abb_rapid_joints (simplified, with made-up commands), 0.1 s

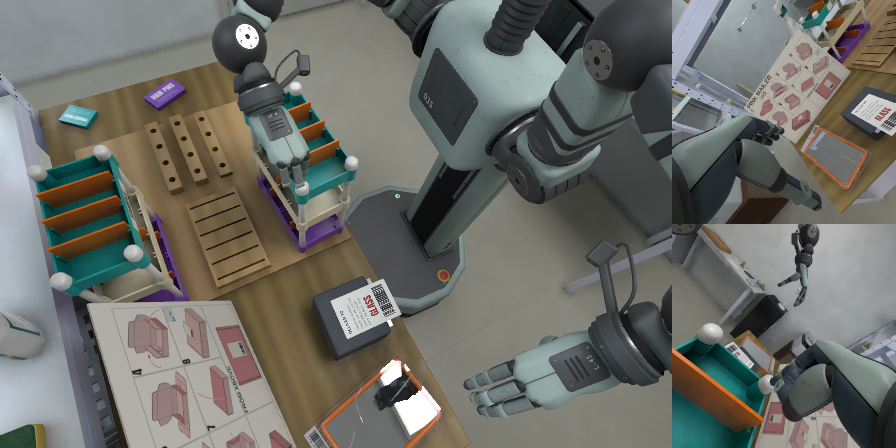R joints 123 19 75 84 23 -44 -77, 462 91 1081, -6 27 -96, -5 96 27, 0, tips 18 36 68, 15 37 104, 5 37 62, -8 34 56. L joints 160 -3 -86 109 -76 -30 -19, 339 447 1119, 0 0 -100, -100 0 0, 81, tips 13 10 103, 18 -89 104, 3 -89 105, -11 -90 102. Torso joints 651. Base. Camera 575 385 1576, -24 -37 -90, -91 41 8
T_ROB_R: MoveAbsJ [123.1,18.8,74.5,84.4,23.3,-44.4,-76.9], v10, fine, tool0;
T_ROB_R: g_MoveTo 0.0;
T_ROB_R: Set_thumb [18.1,36.3,67.9];
T_ROB_R: Set_index [15.0,37.4,103.5];
T_ROB_R: Set_middle [4.9,37.0,62.3];
T_ROB_R: Set_ring [-8.0,33.7,55.6];
T_ROB_L: MoveAbsJ [160.1,-2.9,-85.9,108.9,-76.2,-30.4,-18.6], v10, fine, tool0;
T_ROB_L: g_MoveTo 80.6;
T_ROB_L: Set_thumb [12.6,10.3,103.3];
T_ROB_L: Set_index [17.7,-89.0,104.3];
T_ROB_L: Set_middle [3.3,-89.5,105.3];
T_ROB_L: Set_ring [-10.6,-90.1,102.1];
Set_torso [650.9];
Set_base [0.0,0.0,0.0];

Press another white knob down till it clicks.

T_ROB_R: MoveAbsJ [121.3,18.9,74.1,85.0,24.0,-43.3,-78.4], v150, fine, tool0;
T_ROB_R: Set_thumb [18.4,37.2,68.0];
T_ROB_R: Set_index [15.0,37.9,103.5];
T_ROB_R: Set_middle [4.8,37.0,62.2];
T_ROB_R: Set_ring [-8.0,33.7,55.5];
T_ROB_L: MoveAbsJ [159.9,-2.8,-85.6,108.5,-76.1,-30.3,-18.1], v20, fine, tool0;
Set_torso [650.0];
